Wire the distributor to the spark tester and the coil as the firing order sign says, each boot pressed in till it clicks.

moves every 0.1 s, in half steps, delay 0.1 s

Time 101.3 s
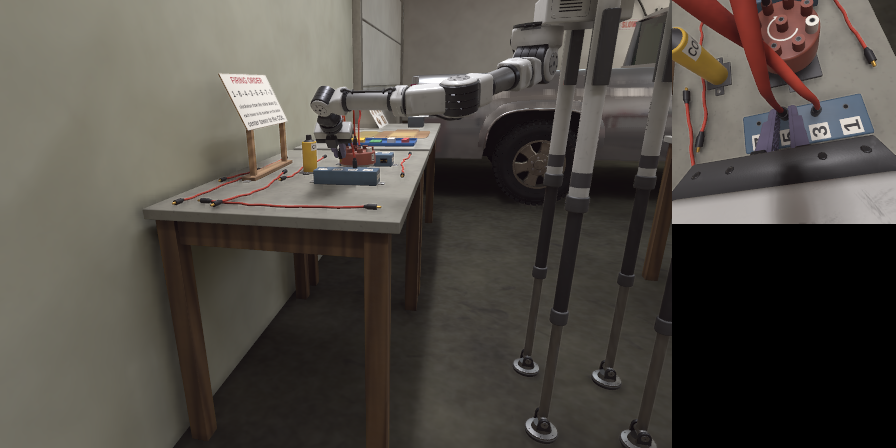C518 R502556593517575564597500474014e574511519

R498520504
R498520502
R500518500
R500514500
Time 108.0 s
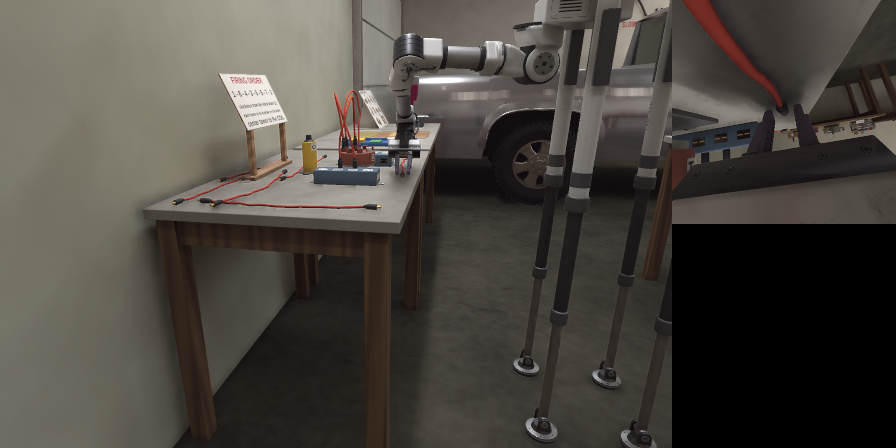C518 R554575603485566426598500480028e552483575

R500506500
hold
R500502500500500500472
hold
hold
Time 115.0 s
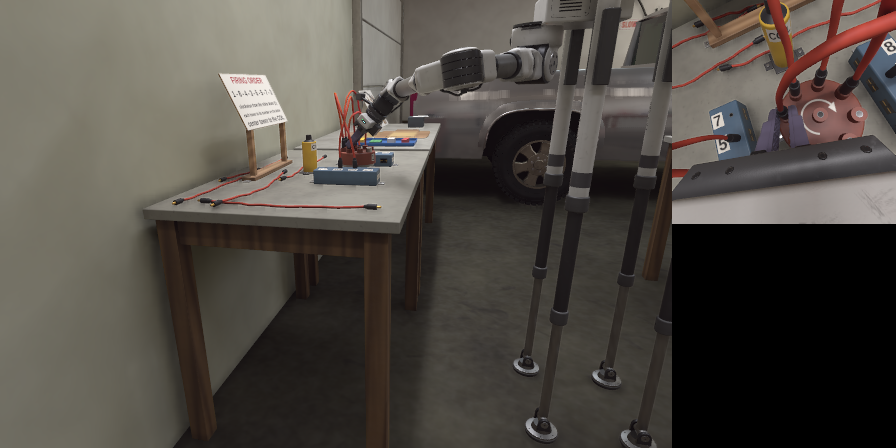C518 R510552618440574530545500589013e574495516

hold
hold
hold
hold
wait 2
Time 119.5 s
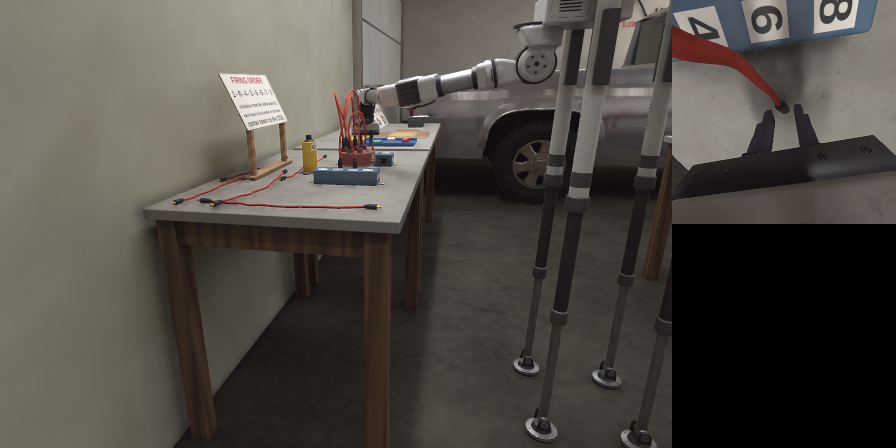C518 R528573696501600507401500517027e559509607

R498504498
hold
R500500498500500500472
hold
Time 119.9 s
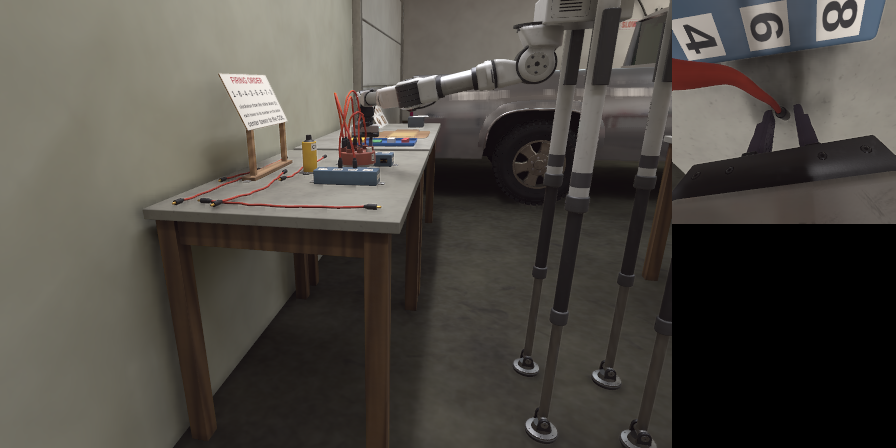C518 R528574695501600507401500517027e559510607

R500500500
hold
hold
hold
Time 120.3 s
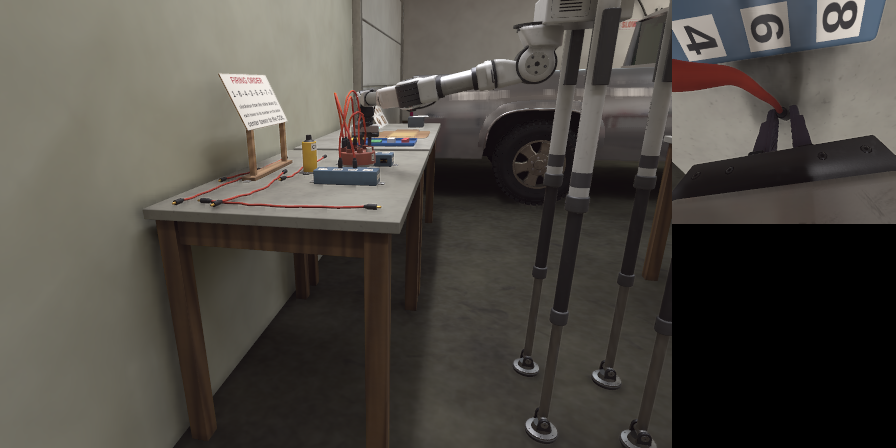C518 R528574695501600507401500517016e559510607

hold
hold
R500496500
R500490500
R502478496496502502500e496478502
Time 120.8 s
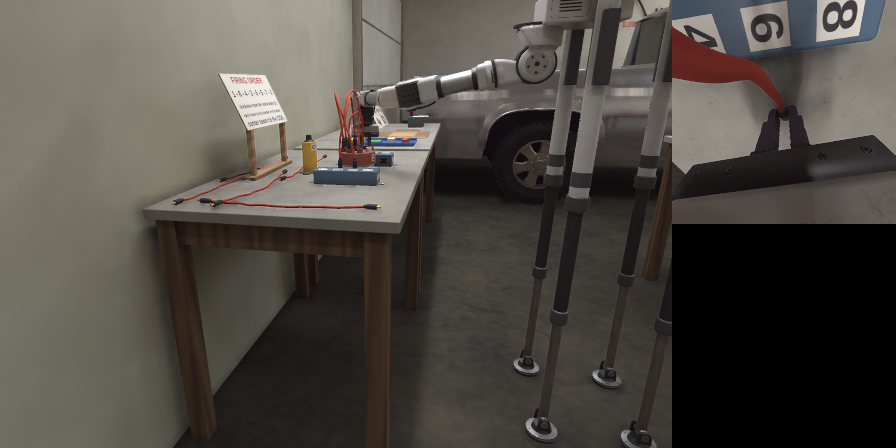C518 R528574695501600507401500517014e559510607

R507466489492504503500
R514452475482508505500
R519442459469512506500
R525438442455516511500
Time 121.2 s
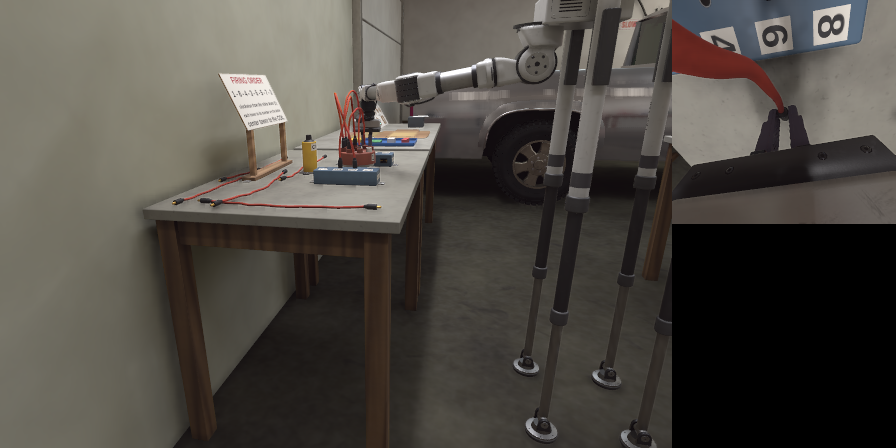C518 R529568692499600501402499520014e558505606

R524440426445518514500
R519450413438520517500e505438518
R509462408438520519500
R499478414444518520500
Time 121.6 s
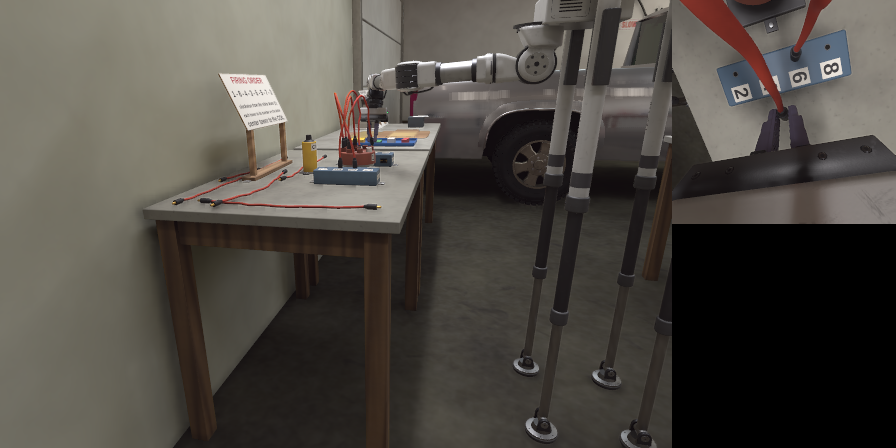C518 R534557679488594468405499532014e558495609

R493494429454514519500e513430519
R490504451469508514500e514430521
R491506467481504509500e511456515
R495514484492502501500e504492504
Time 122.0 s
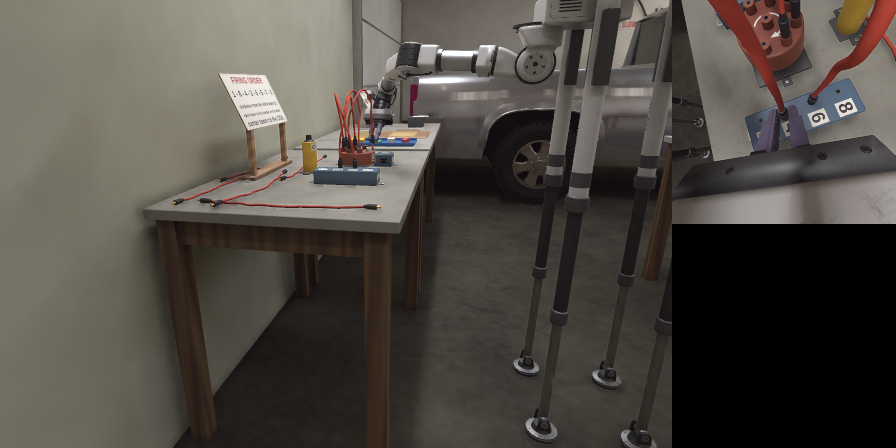C518 R533554664472577442409499542014e560483613

R496510496e506488506
R500504500
hold
hold
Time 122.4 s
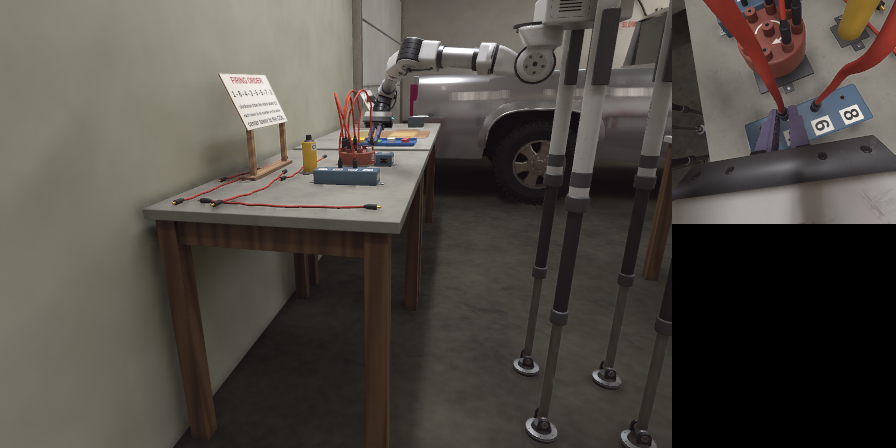C518 R532556662471574439409500542014e561481614

hold
R498508500498500502500
R498516500
R498522500496500502500
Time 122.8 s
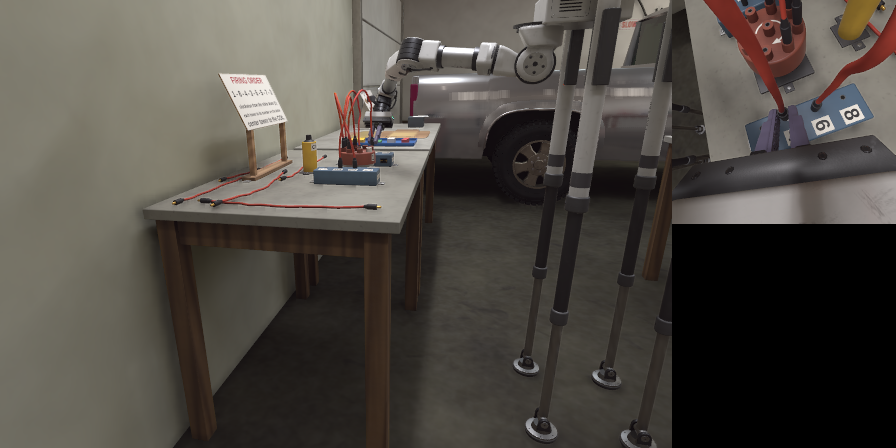C518 R532556662471574439409500542014e561481614

R498520500
R500518500498500502500
R500514500
R500516500
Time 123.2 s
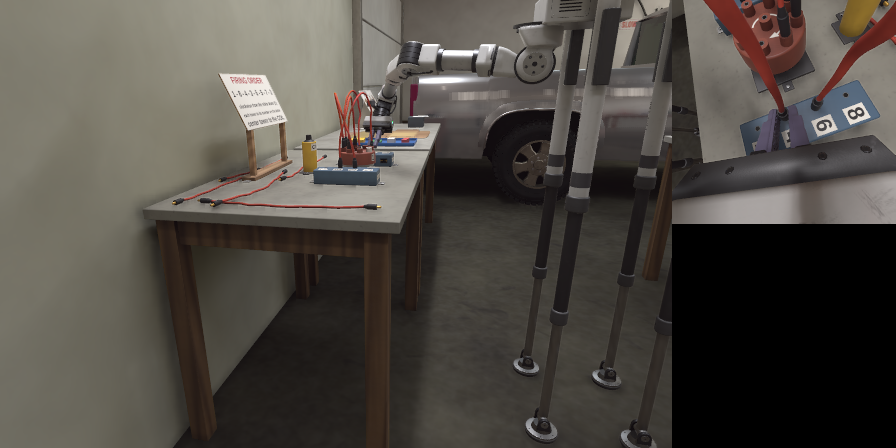C518 R532560662471573438409500542014e562484615

R500518500
R500516500
hold
hold
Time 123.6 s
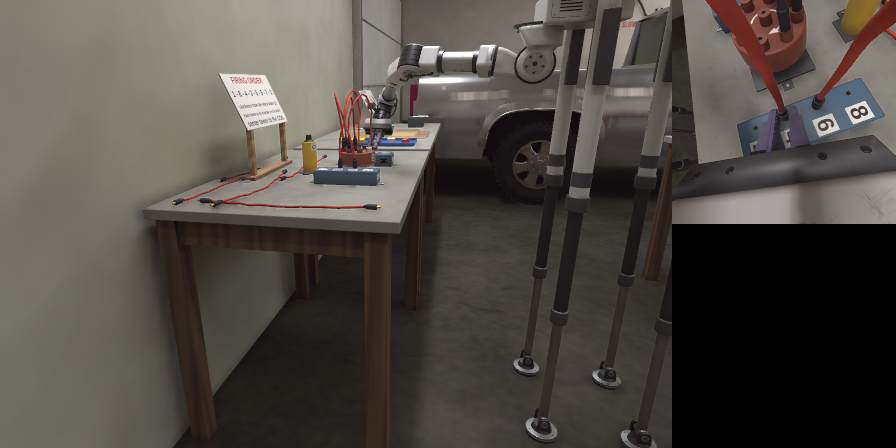C518 R532562661470572437409499542014e562486616

R498520500504502498500
R498528500
R498534498504500496500
R498536498504500496500
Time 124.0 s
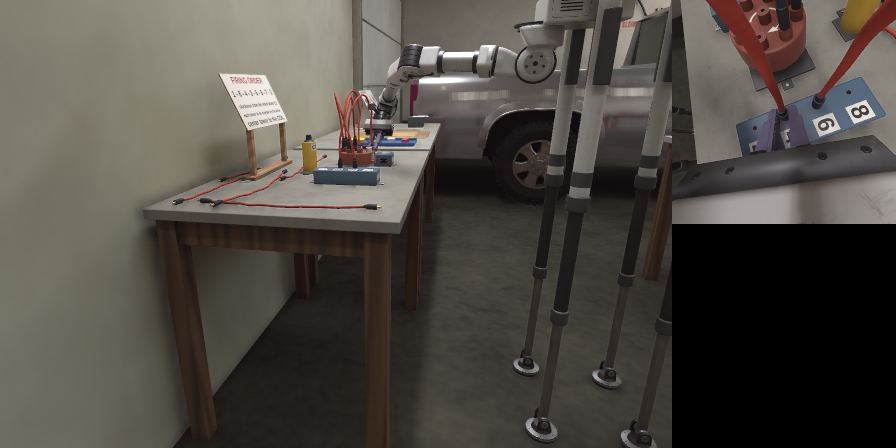C518 R532563661469572437410499543014e562486616

R498536498
R498528498
R498518500
R500506502502500498500e500490498
R500502502e500492502
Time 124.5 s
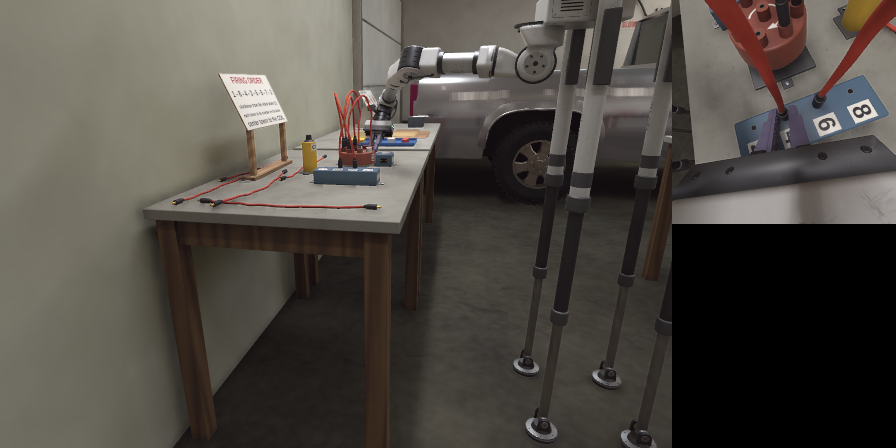C518 R532564661470572437409499542014e562487616

R500498502500500500500
hold
hold
R500498502500502500510
hold
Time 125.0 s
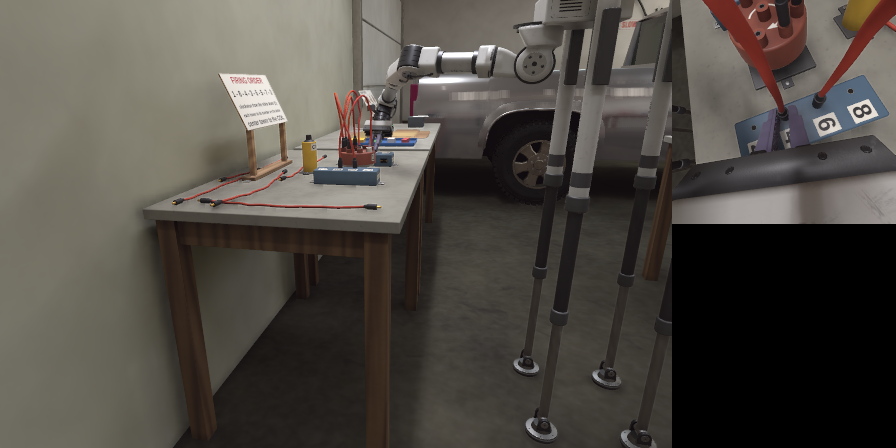C518 R532564661471572437409500542014e562486616

hold
hold
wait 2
R500500502
R504496506
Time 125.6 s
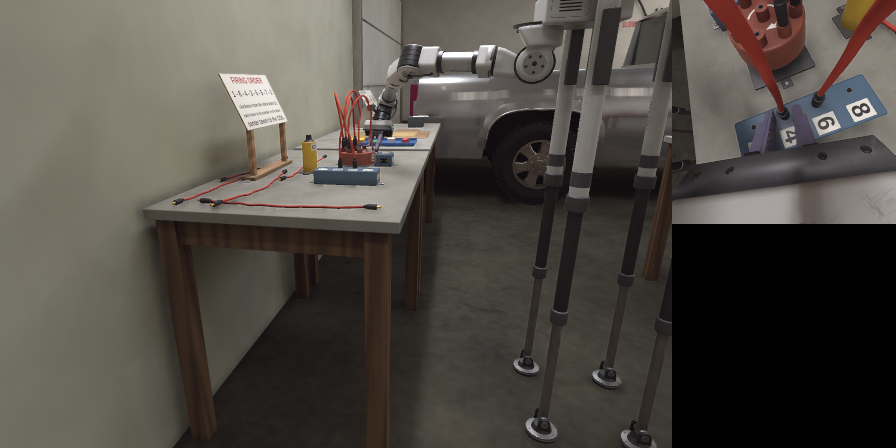C518 R532564662470572437410500543024e562486616

R509492515502500500500
R512488525504498498520
R521482540508498497500
R530476552515498493500
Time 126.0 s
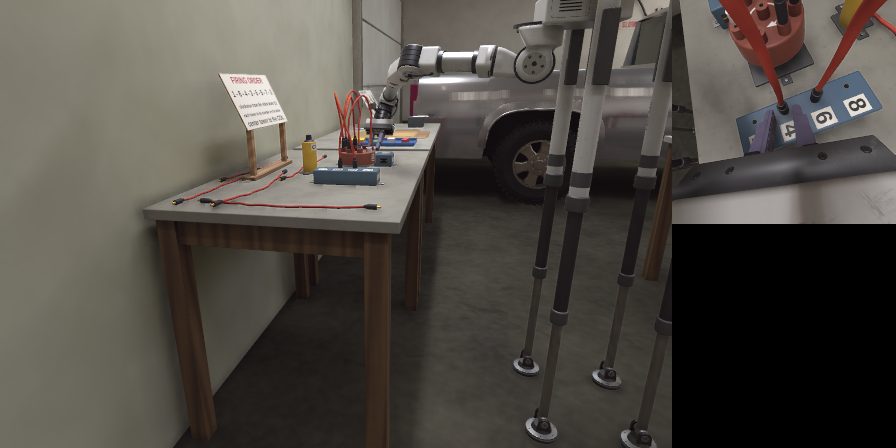C518 R533562665471573438410499543024e563486618

R541470567525498488500e507484509
R546470576535496485500e502482500
R554472584546494480500e497480492
R554476582548494478500
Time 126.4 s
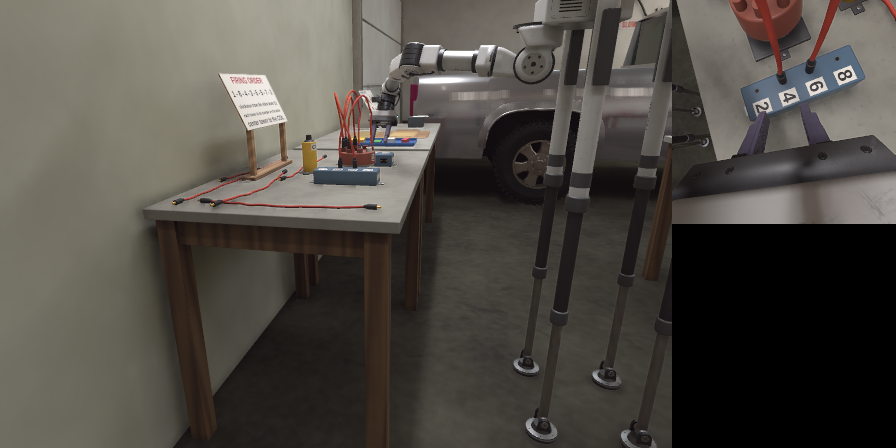C518 R541557677477584451409499541044e564483620

R547480572544496481500
R538486557535498485500
R525492538525500490500
R514498521514500495500
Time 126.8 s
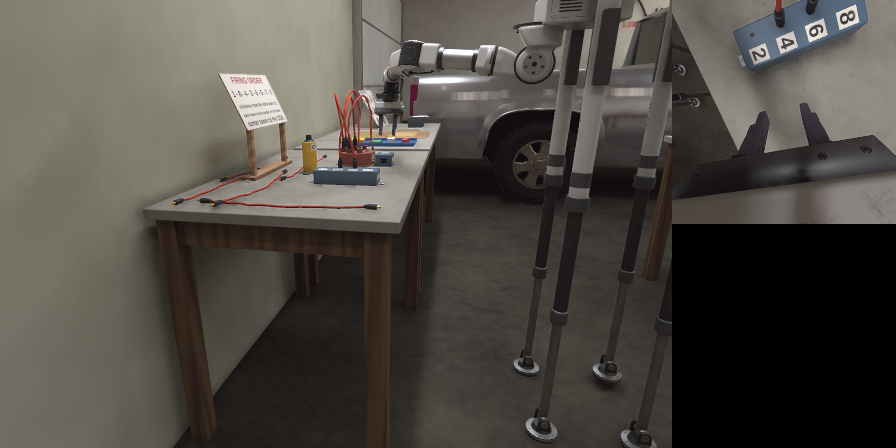C518 R550552692490597477407500538044e562482617

R507500509
R504500502502500498500
R500500500
hold
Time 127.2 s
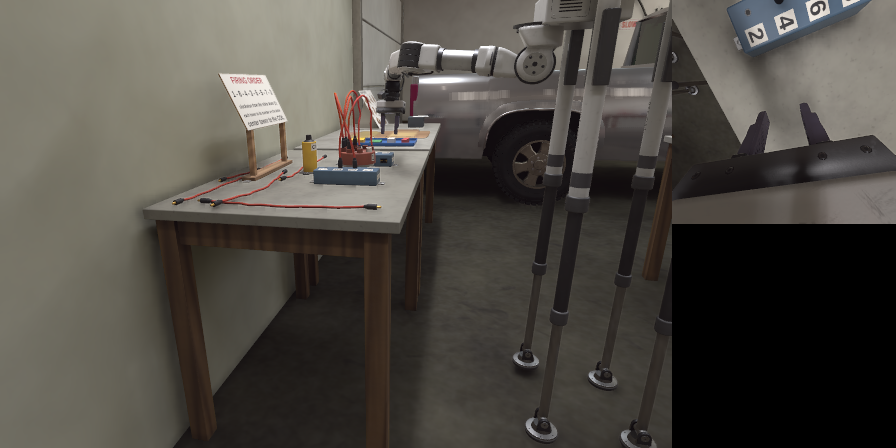C518 R552552695492598483407499538044e562483615

hold
B502501500
B509505500
B519510500
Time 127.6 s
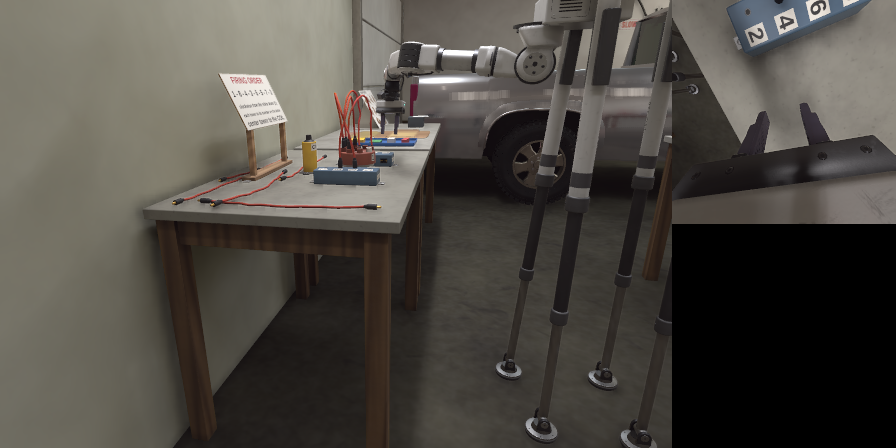C518 R552552695493598484407500538044e561483615

B529516500
B538522500
B547527500
B553530500
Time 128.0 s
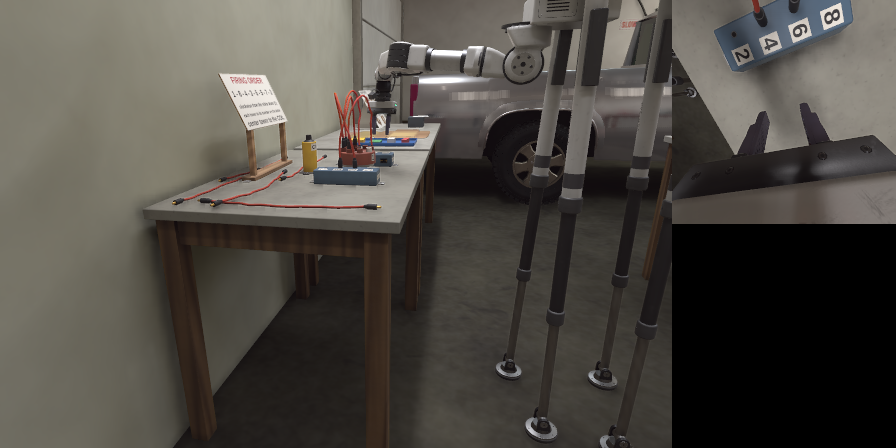C518 R543552693493598484407500538044e550483612

B558533500
B561535500
B563536499
B562535500
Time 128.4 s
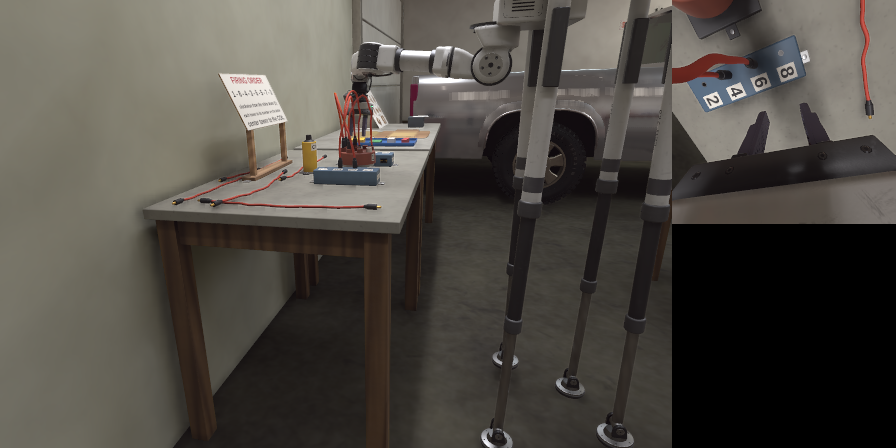C518 R515552685493598484407500538044e525483606

B560534500
B556532500
B551529499
B543524500
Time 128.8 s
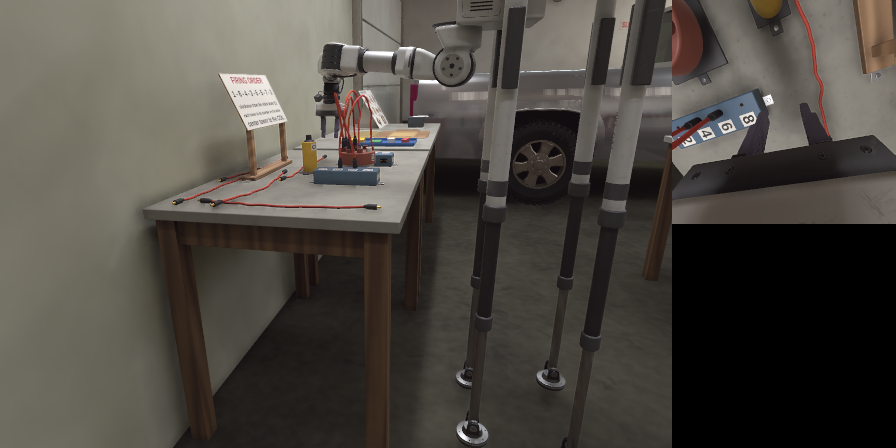C518 R488552678493598484407500538044e497483599

B535519500
B526514500
B516509500
hold
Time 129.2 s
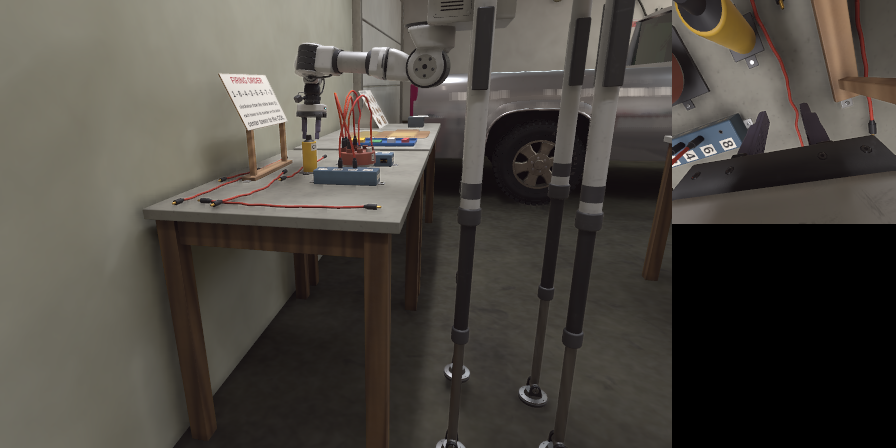C518 R471552674493598484407500538044e481483595

hold
hold
hold
hold
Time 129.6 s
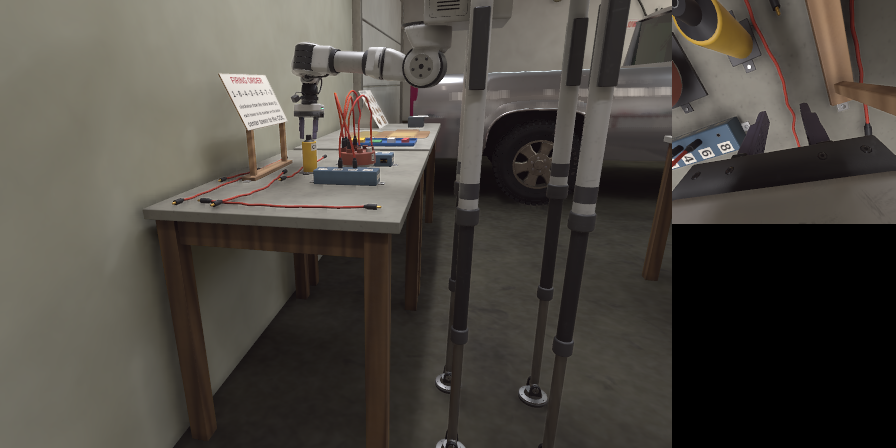C518 R470552674493598484407500538044e479483594

hold
hold
R504500506504500498500
R505502512508500497500
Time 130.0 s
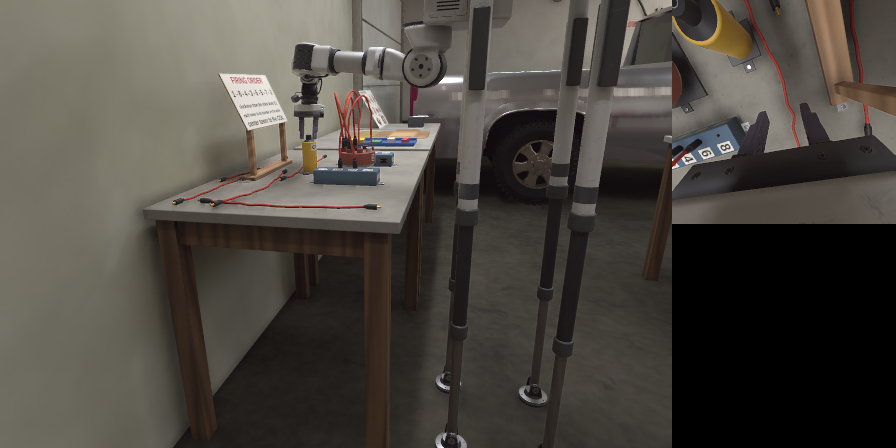C518 R470552674493598484407500538044e479483594

R512506527517498491500
R521508544527498488500
R529512566539496483500
R534516583550496482500e488544479
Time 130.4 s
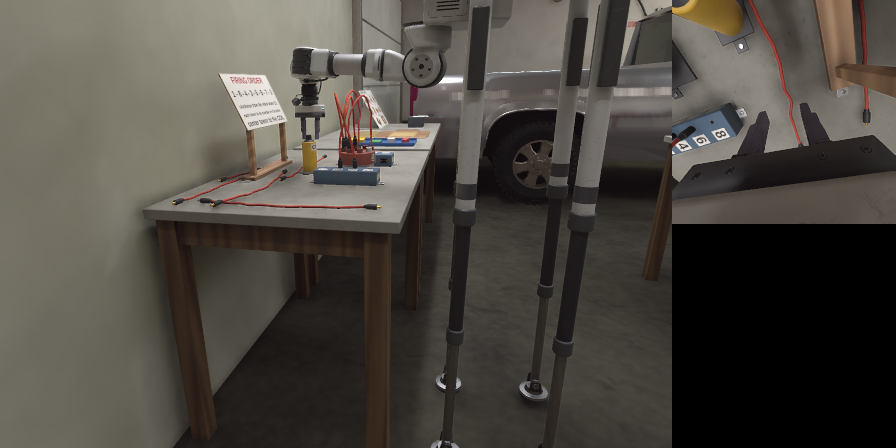C518 R473553681499600498407500537044e478486592

R535520595560496479500e488558477
R536522601564496477500e490568471
R534526601564496477500e498588478
R533528595562496477500e505596484
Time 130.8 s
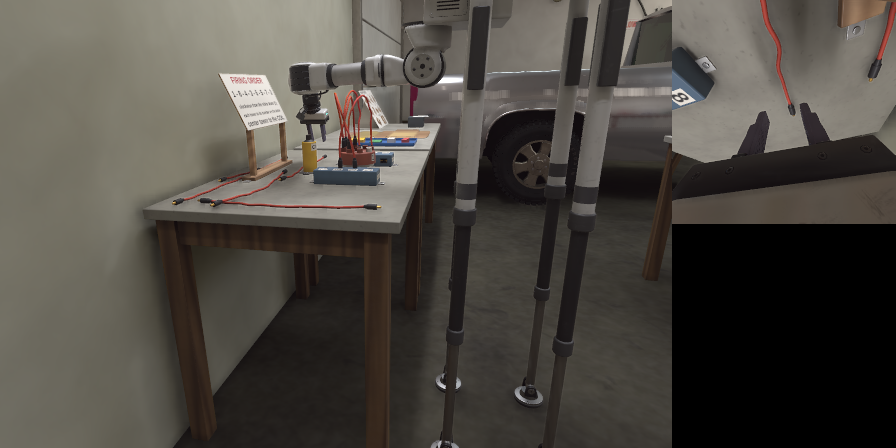C518 R480557700513592537406500534044e476496588

R528532582556496480500e511592487
R523536566547496486500
R516534547533498491500
R512530529521498494500
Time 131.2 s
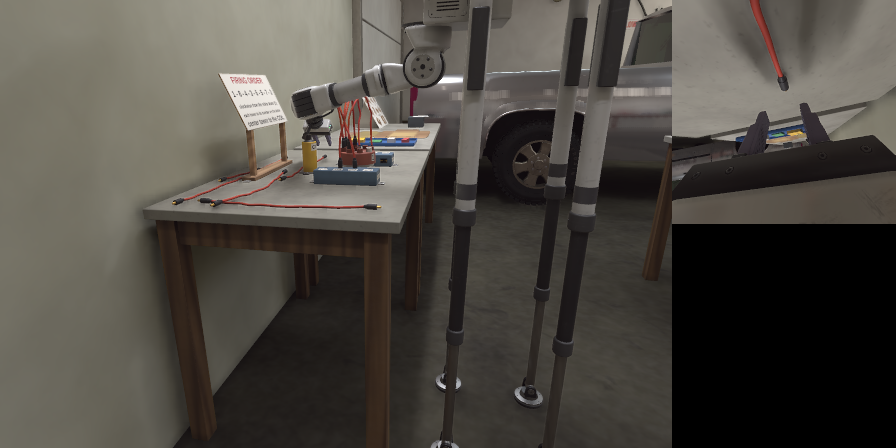C518 R485563715522571567405500532044e478514586

R507520515512498497500
R504512506
R500506502
hold
